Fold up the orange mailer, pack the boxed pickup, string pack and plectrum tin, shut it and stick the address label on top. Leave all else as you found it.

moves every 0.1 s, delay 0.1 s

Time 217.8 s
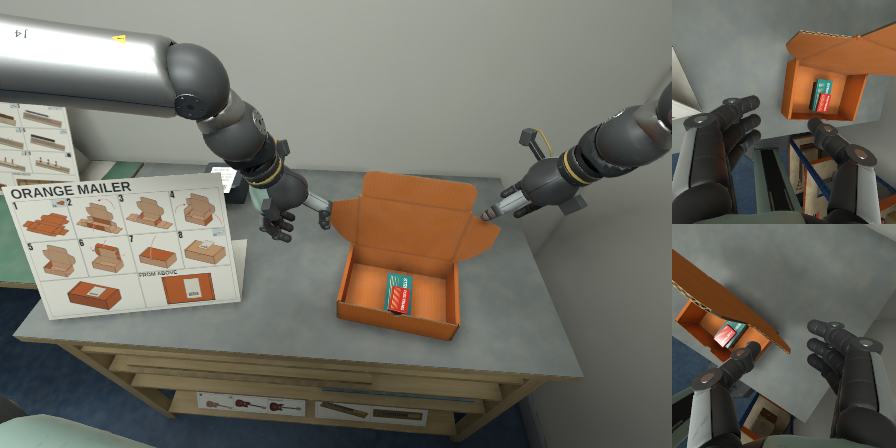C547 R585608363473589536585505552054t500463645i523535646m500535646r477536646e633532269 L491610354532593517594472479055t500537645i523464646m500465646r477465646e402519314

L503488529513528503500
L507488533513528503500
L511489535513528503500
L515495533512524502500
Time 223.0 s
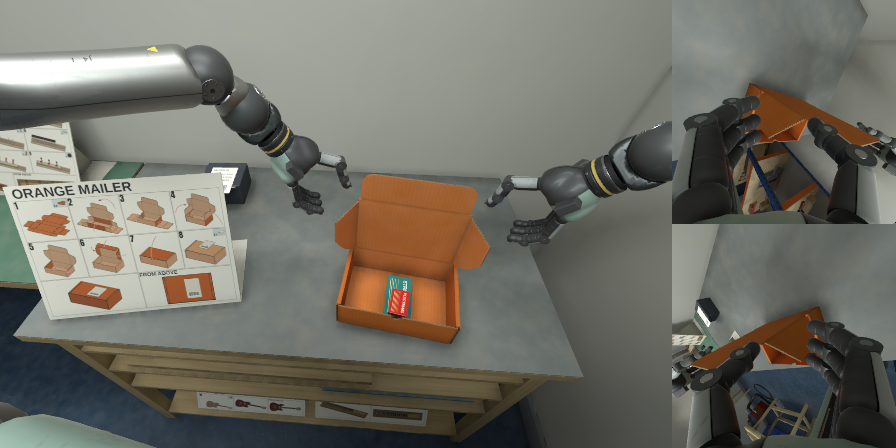C547 R586609360450581530567558453055t500462645i523535646m500535646r477535646e638544265 L502612378558581506580442516054t500537645i523464646m500465646r477465646e406535322

R487521504495503504500 L513521499494497498500
R484523496496504502500e494510509 L513522490496496499500
R489514495 L508514491498497500500
R496504497500501500500
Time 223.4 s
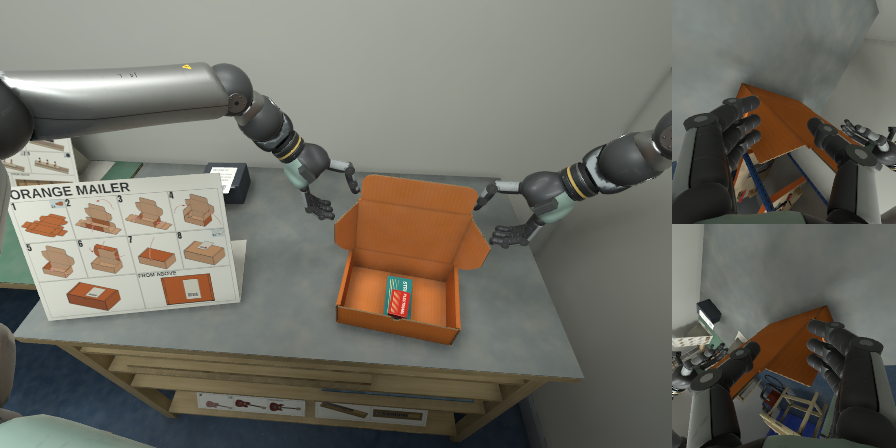C547 R581618364445580524560558445055t500462645i523535646m500535646r477535646e633548271 L507621379560580500578442525054t500537645i523464646m500465646r477465646e411541325

hold
hold
hold
hold
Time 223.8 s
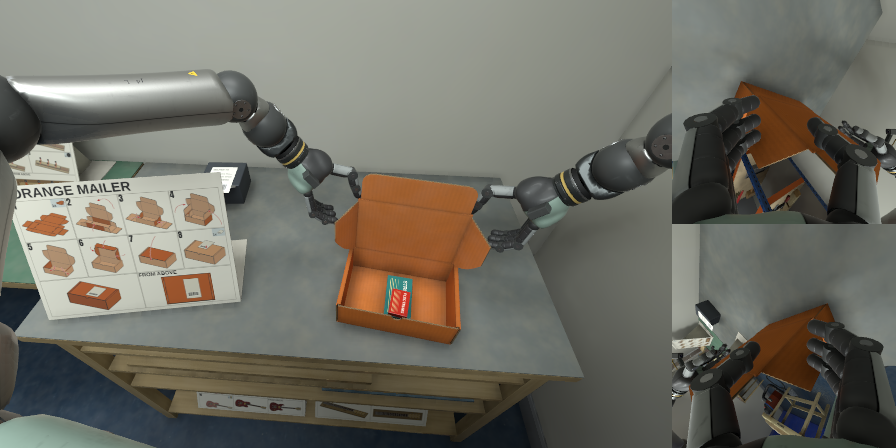C547 R580619364445580525560558445055t500462645i523535646m500535646r477535646e633548271 L508622379560580500577442526054t500537645i523464646m500465646r477465646e412542326

R492499493 L503499490
R485499487 L508500481500499500500
R482499486501502500500 L511500479501498499500
R481499488501504501500 L512499482501497499500
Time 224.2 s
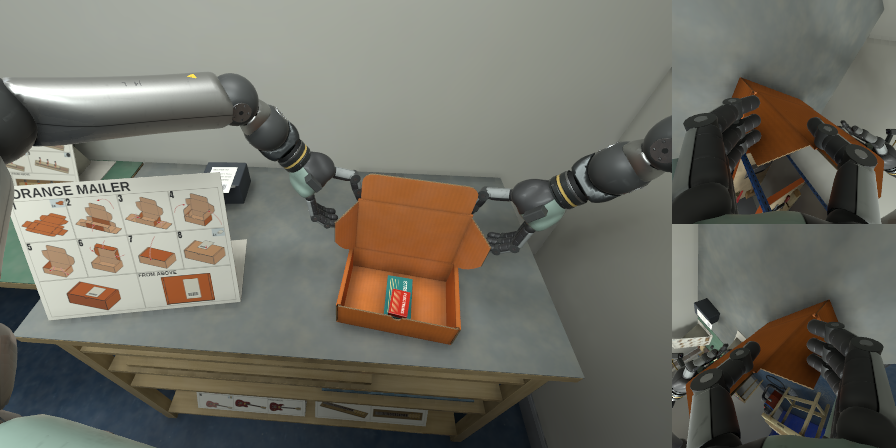C547 R577619361445580525560558445055t500462645i523535646m500535646r477535646e634549270 L510622375560580500577442526054t500537645i523464646m500465646r477465646e411542325

R484500492498508502500 L511500487497492499500e502501501
R488501497495512504500 L510502491494488499500
R490503497494513504500 L508503493493487498500
R491504495497510503500r500497500 L506503493496489498500
